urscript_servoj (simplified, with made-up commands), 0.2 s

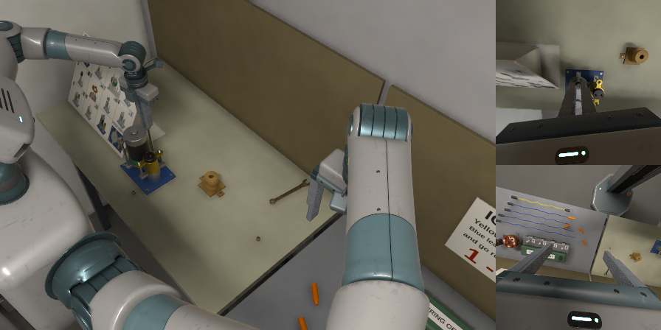R joints -6 122 26 114 -54 91 -146, 424 -429 537, 0 0 -100, 0 100 0, 128. L joints 84 63 -95 111 83 -81 -124, 538 380 193, 0 0 -100, 13 -99 0, 12. Torso joints 881. Base. Camera 11 -585 1202, 47 45 -76, 69 -72 1
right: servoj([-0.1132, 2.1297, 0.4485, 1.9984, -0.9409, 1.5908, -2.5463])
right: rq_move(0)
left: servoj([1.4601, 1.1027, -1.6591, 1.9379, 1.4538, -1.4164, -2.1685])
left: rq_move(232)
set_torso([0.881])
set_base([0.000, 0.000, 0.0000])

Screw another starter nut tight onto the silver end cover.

right: servoj([-0.1135, 2.1326, 0.4503, 1.9942, -0.9379, 1.5929, -2.5482])
left: servoj([1.4935, 1.1014, -1.6981, 1.9389, 1.4626, -1.4026, -2.8204])
left: rq_move(255)
set_torso([0.879])
